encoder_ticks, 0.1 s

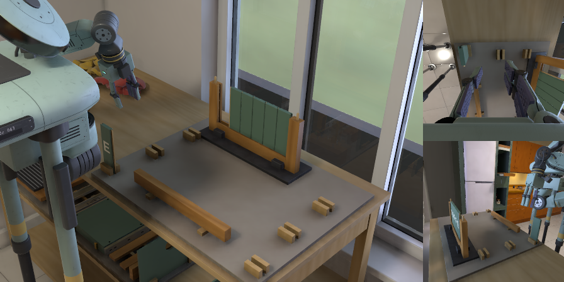R joints -99 107 41 133 56 102 -135, 491 113 256, 26 7 -96, 97 -3 26, 45. Torso joints 601. Base. Camera -414 -1135 1036, 61 60 -52, 71 -71 1
921,3271,2518,3559,2688,3207,512,45,601,0,0,2048

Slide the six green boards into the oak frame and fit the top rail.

837,3272,2566,3563,2599,3237,580,45,602,0,0,2048
